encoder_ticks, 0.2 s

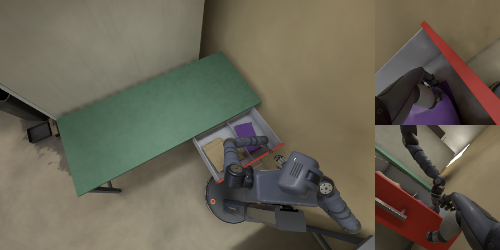R joints -59 45 -4 120 10 25 10, 257 -218 814, 55 37 -75, 61 43 67, 75, tips 15 2 124, 21 91 125, 4 92 125, -13 92 122, -27 90 109. L joints 48 -2 -91 68 41 -54 22, 416 -145 698, -13 20 -97, -52 82 24, 7, tips 16 -38 123, 21 -58 125, 4 -61 125, -13 -56 122, -28 -57 110. Torso joints 724. Base. Camera -49 484 2183, 38 2 -92, 8 -100 1
1378,2561,2002,3409,2156,2333,2162,75,15,2,124,21,91,125,4,92,125,-13,92,122,-27,90,109,2590,2026,1007,2824,2513,1433,2299,7,16,-38,123,21,-58,125,4,-61,125,-13,-56,122,-28,-57,110,724,0,0,2048

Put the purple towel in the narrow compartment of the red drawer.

1378,2561,2002,3409,2156,2333,2162,75,15,2,124,21,92,125,4,92,125,-13,92,122,-28,94,107,2583,2020,1004,2812,2507,1441,2299,0,18,-56,116,21,-47,121,4,-55,123,-13,-55,121,-28,-57,110,724,0,0,2048
